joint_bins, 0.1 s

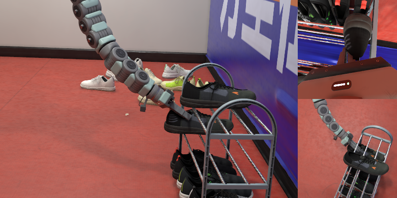R joints 48 -3 -7 14 79 -9 -143, 546 -72 288, 83 -5 -55, -17 92 -34, 6. Torso joints 34. Camera 343 -2039 891, 2 97 -26, 100 -1 4

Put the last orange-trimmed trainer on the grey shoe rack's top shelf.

130 125 133 132 128 125 136 0 128
